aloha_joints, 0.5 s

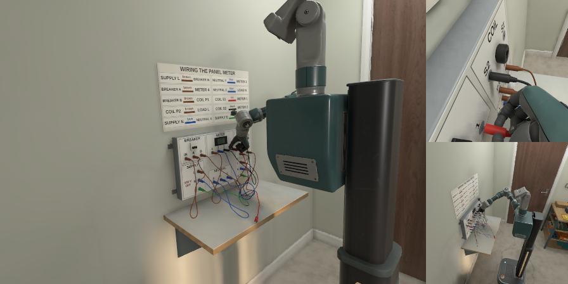R joints 116 53 -123 112 -119 74 -7, 597 -242 243, 62 29 -73, 1 -93 -36, 1, tips 15 35 106, 18 56 109, 7 46 62, -10 43 56, -22 42 51. Torso joints 719. Base. Camera -235 580 474, 76 -63 -15, -64 -76 -6
[2.019, 0.924, -2.154, 1.948, -2.070, 1.299, -0.130, 0.01, 0.015, 0.035, 0.106, 0.018, 0.056, 0.109, 0.007, 0.046, 0.062, -0.010, 0.043, 0.056, -0.022, 0.042, 0.051, 0.719, 0.000, 0.000, 0.000]

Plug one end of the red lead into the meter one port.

[2.009, 0.878, -2.159, 1.881, -2.060, 1.266, -0.140, 0.00, 0.021, 0.059, 0.091, 0.024, 0.032, 0.090, 0.007, 0.046, 0.063, -0.010, 0.044, 0.056, -0.021, 0.042, 0.051, 0.721, 0.000, 0.000, -0.001]
